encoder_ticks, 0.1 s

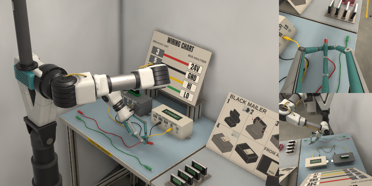R joints 92 24 -123 109 -116 99 100, 436 -225 909, 24 -63 -74, -94 3 -33, 13, tips 0 -6 197, 7 8 198, 20 -11 176. Torso joints 447. Camera -711 -1419 2122, 59 64 -49, 74 -67 1
3094,2320,646,3291,730,3170,3182,13,0,-6,197,7,8,198,20,-11,176,447

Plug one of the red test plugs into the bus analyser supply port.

3134,2301,633,3355,657,3128,3087,0,0,0,194,1,-1,195,19,-11,177,447
